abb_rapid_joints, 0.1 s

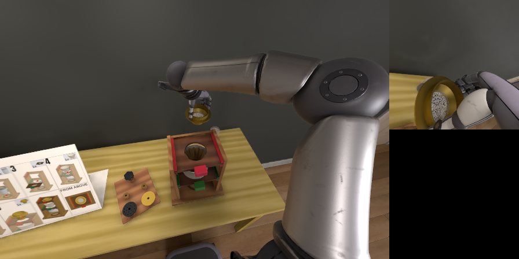R joints 142 19 45 91 -78 -80 101, 547 -115 365, -1 -1 -100, 66 -75 0, 74, tips 13 -5 105, 18 82 106, 3 81 106, -11 77 103. Torso joints 804. Base. Head -11 46. Camera 131 -17 699, 68 -14 -72, -20 -98 0
MoveAbsJ [141.9,19.5,44.6,90.7,-77.7,-79.6,100.7], vmax, fine, tool0;
g_MoveTo 74.3;
Set_thumb [13.4,-5.5,104.7];
Set_index [17.6,81.7,105.9];
Set_middle [3.1,81.2,105.6];
Set_ring [-10.5,76.9,102.6];
Set_torso [804.3];
Set_base [0.0,0.0,0.0];
Set_head [-11.4,45.8];

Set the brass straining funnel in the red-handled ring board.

MoveAbsJ [148.4,22.4,47.5,102.8,-75.8,-82.0,103.9], vmax, fine, tool0;
g_MoveTo 59.7;
Set_thumb [14.1,31.6,104.6];
Set_index [15.9,59.6,106.8];
Set_middle [4.0,65.8,105.0];
Set_ring [-10.3,73.2,103.0];
Set_base [0.0,0.2,0.0];
